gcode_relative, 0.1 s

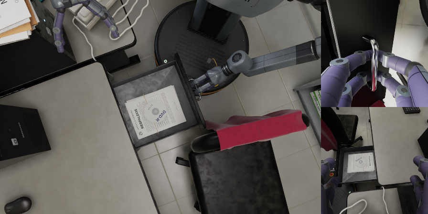R 398 -351 573, 53 42 -73, 64 -77 2, 151, tips 22 -87 176, 22 87 176, -22 87 176, -22 -87 176. L 319 53 63, 65 -49 -58, -41 41 -81, 0, tips 22 8 174, 22 -5 176, -22 -3 174, -22 2 173. Camera 557 -27 1350, -6 -3 -100, -41 91 -1

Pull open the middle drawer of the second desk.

T2 G91 G1 X-7.3 Y6.8 Z0.1
T2 M100 (thumb) 0.0 1.9 0.5
T2 M100 (index) 0.0 -2.6 1.3
T2 M100 (middle) 0.0 -2.5 1.1
T2 M100 (ring) 0.0 2.5 1.3
